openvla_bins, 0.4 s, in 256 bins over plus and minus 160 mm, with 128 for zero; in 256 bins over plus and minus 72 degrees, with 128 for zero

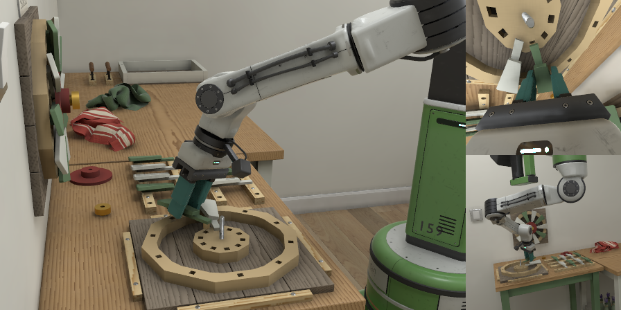R -87 95 981, -38 87 30, -60 1 -80, 32. Base. Camera 483, 2 -94 -33

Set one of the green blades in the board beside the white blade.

127 130 129 128 128 128 27 128 128 128
